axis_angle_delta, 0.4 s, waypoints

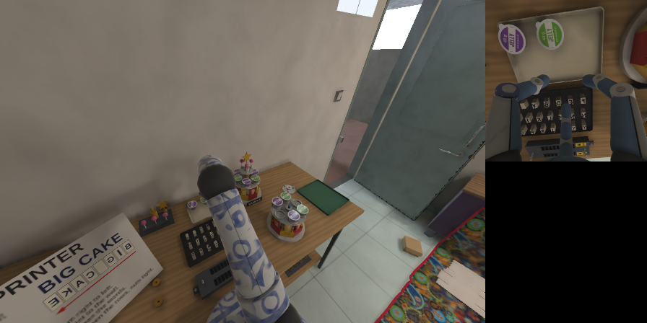R 642 -65 111, 12 -2 -99, -59 -80 -6, 60, tips 0 -38 147, 33 19 146, -33 19 146. Base. Camera 17 107 770, 72 -42 -55, -50 -87 0

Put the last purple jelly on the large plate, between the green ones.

position: 8.6 9.1 -4.1; rotation: 0.18 -0.10 0.98 7.6; gripper: 6.0; thumb: 0.0 0.1 0.0; index: 0.0 0.0 0.0; middle: 0.0 0.0 0.0
